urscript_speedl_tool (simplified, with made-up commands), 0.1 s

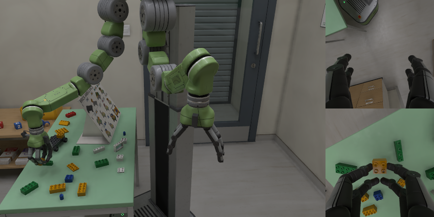R -557 715 1051, 0 100 0, 31 1 95, 27, tips 18 -21 147, 18 22 146, -18 9 142, -18 -9 142. L 96 426 675, 0 100 0, 96 0 -27, 126, tips 18 74 147, 18 -74 147, -18 -74 147, -18 74 147. Base. Camera 1507, 0 40 92, 100 0 0

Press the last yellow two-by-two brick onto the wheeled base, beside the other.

right: speedl(in_tool([0.089, 0.092, -0.040, 0.02, 0.00, 1.25]), a=5)
right: rq_move(231)
right: set_thumb([0.000, 0.000, 0.000])
right: set_index([0.000, 0.000, 0.000])
right: set_middle([0.000, 0.000, 0.000])
right: set_ring([0.000, 0.000, 0.000])
left: speedl(in_tool([-0.002, -0.003, 0.000, 0.00, 0.00, 0.00]), a=5)
left: rq_move(0)
left: set_thumb([0.000, 0.000, 0.000])
left: set_index([0.000, 0.000, 0.000])
left: set_middle([0.000, 0.000, 0.000])
left: set_ring([0.000, 0.000, 0.000])
set_base([0.000, 0.000, 0.00])
